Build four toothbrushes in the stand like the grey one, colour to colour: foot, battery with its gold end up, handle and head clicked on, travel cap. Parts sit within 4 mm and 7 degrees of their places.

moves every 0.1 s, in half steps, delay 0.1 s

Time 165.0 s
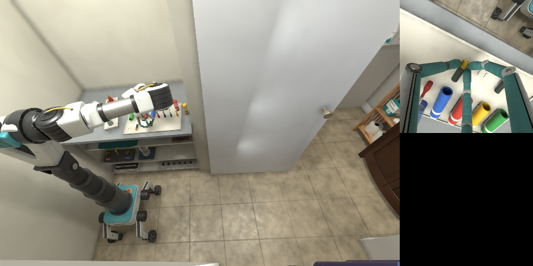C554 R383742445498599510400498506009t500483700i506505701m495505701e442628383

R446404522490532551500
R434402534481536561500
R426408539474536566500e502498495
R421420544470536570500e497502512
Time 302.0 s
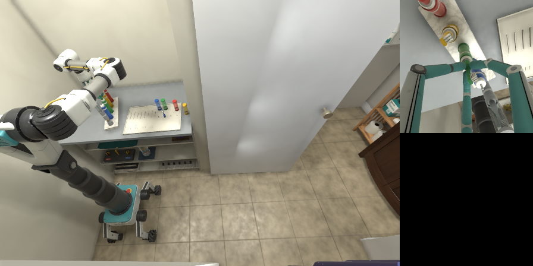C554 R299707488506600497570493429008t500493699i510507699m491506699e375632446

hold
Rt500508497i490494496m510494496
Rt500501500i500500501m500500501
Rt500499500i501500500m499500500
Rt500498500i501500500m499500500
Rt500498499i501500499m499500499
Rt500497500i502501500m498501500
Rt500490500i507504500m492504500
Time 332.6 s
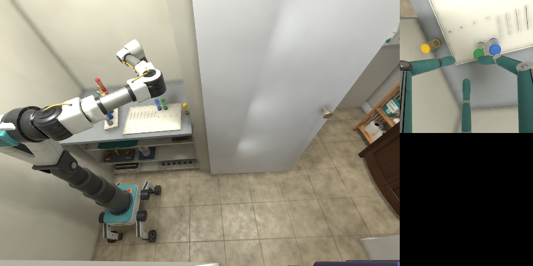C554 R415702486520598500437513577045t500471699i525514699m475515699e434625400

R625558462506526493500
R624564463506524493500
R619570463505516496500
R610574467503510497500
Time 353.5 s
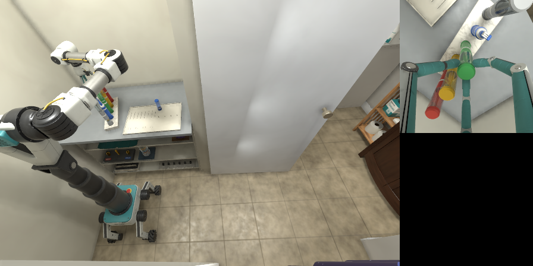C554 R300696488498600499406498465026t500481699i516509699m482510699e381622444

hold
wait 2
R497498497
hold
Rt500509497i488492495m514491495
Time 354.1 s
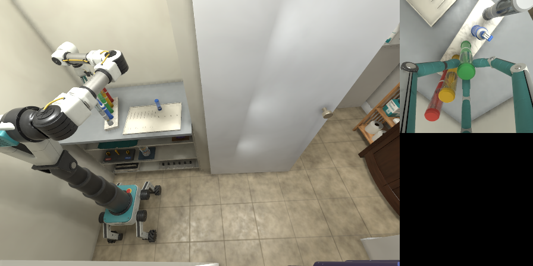C554 R300696488498600499406498465026t500481699i516509699m482510699e381622444

Rt500504499i495496498m506496498
Rt500499500i500501500m499500500
Ri501501500m499501500
Rt500499500i501501500m499501500
Rt500498500i502501500m498501500
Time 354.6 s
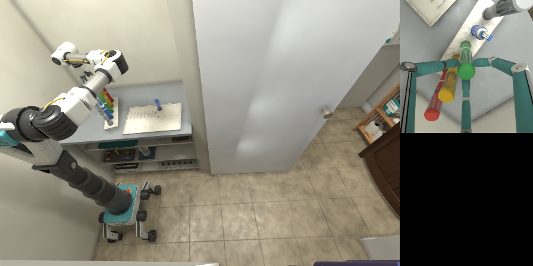C554 R300696488498600499406498465030t500479699i518511699m481511699e381622444

Rt500495500i504502500m496502500
Rt500494500i506503500m495503500
Rt500495500i506503500
hold
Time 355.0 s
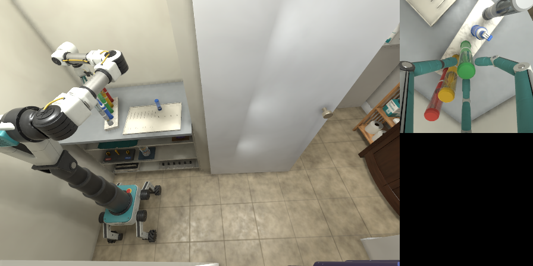C554 R300696488498600499406498465039t500474699i522513699m477513699e381622444

hold
Rt500499501
hold
Rm499501500
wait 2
R499470498
R504444498
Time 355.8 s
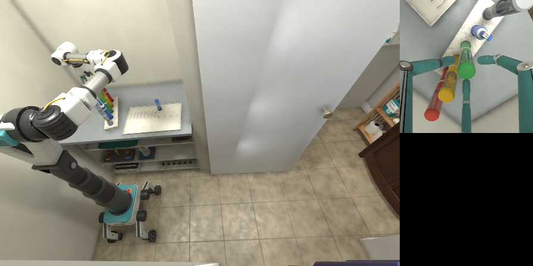C554 R300696488498600499406498465046t500471700i525515699m474515699e381622444

R522430499
R548438499
R583460500
R614482500e588490461
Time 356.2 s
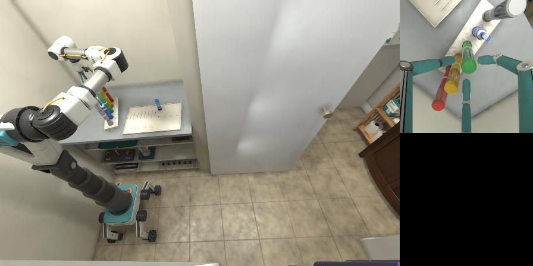C554 R304687488498600499406498465046t500471700i525515699m474515699e387617442

R632500501
R638512500
R638524500
R637532503501500497500
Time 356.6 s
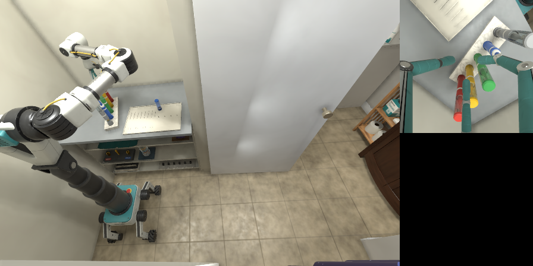C554 R323686489498600500406498465046t500471700i525515699m474515699e399617436

R634536502
R634540502e577518437
R632542501e569518439
R632546501e565516439
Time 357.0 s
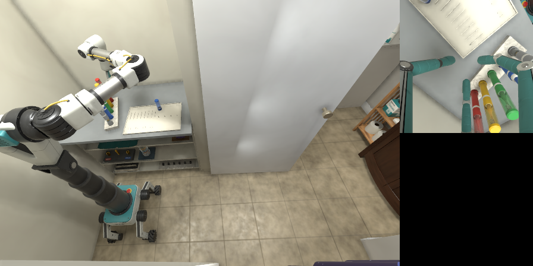C554 R349693490499600500406499465046t500471700i525515699m474515699e416622423

R630550502e558518439
R630554502
R628558502
R623566500
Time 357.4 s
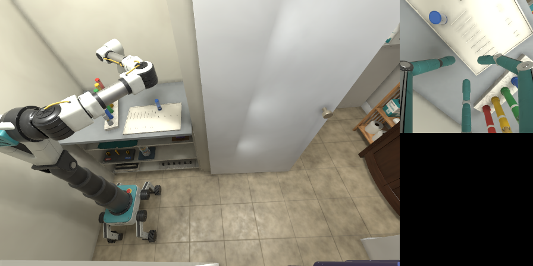C554 R371702490499600500406499465046t500471700i525515699m474515699e425625414

R619574502
R607580501
R583580500501500497500
R552572499
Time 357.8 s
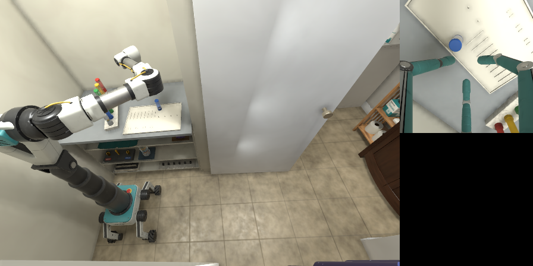C554 R390714491499600500406499465046t500471700i525515699m474515699e429629408

R526548499
R508524499
hold
hold
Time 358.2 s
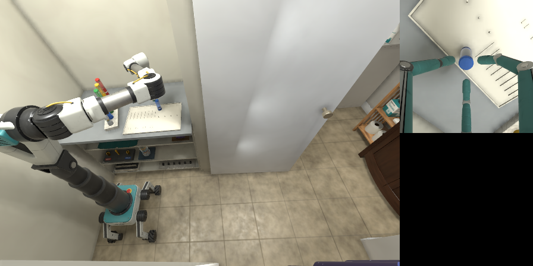C554 R396723491500600500406500465046t500471700i525515699m474515699e430632407

hold
R496512500
R496526500
R496538500
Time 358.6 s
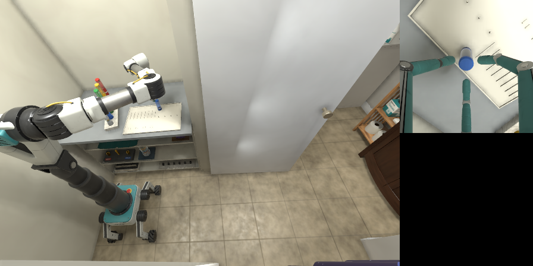C554 R396724491500600500406500465046t500471700i525515699m474515699e429632407

R496542500
R497538499
R497530499
hold
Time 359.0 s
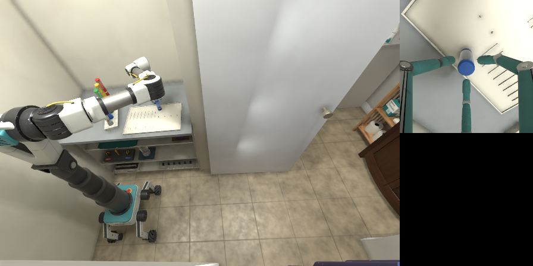C554 R395731492500600500406500465046t500471700i525515699m474515699e428635408

R498506496
hold
hold
hold
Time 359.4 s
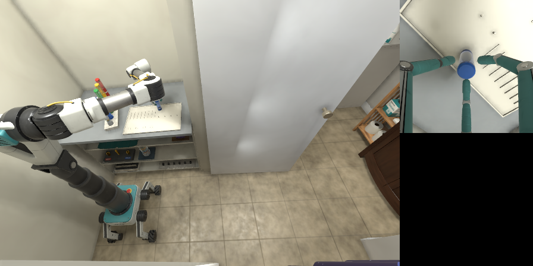C554 R395732491500600500406500465046t500471700i525515699m474515699e428636408

Rt500504500i499499501m502499501
Rt500509500i494496501m506496501
Rt500511499i490494500m510494500
Rt500506500i495497500m505497500
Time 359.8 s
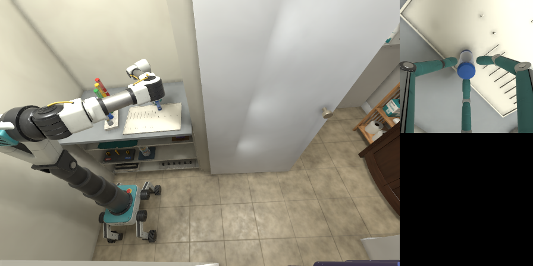C554 R395732491500600500406500465031t500479700i520511700m480511700e428636408

Rt500504500i495497500m505497500
Rt500505499i494497498m506496498
Rt500510496i487493495m513492495
Rt500514495i482490493m518489493
